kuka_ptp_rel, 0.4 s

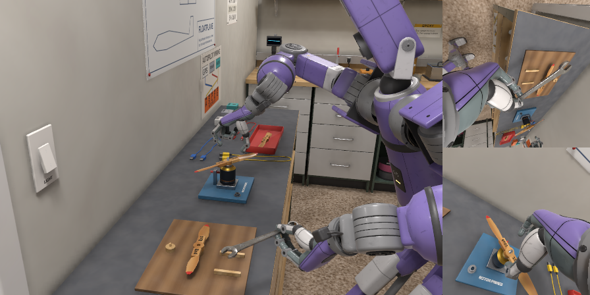R joints 145 64 -116 136 57 -85 100, 455 -237 151, 5 0 -100, 90 -43 5, 40, tips 15 7 120, 16 80 112, 6 44 74, -10 40 66. L joints 81 98 -71 122 -43 40 -70, 420 243 150, 43 -90 0, 0 0 100, 0, tips 16 -40 124, 24 -54 125, 6 -53 124, -10 -38 58. Torso joints 418. Base. Camera 623 916 583, -11 -93 -35, -99 12 1

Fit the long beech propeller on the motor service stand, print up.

R: PTP_REL {A1 2.40, A2 10.67, A3 -1.90, A4 -3.24, A5 10.21, A6 25.07, A7 -47.89}
R: GRIP(16.2)
R: SET_thumb({thumb_x 2.3, thumb_y 15.2, thumb_z -7.5})
R: SET_index({index_x 1.1, index_y -8.3, index_z 0.0})
L: PTP_REL {A1 -0.05, A2 -0.06, A3 -0.06, A4 -0.04, A5 -0.03, A6 -0.04, A7 -0.03}
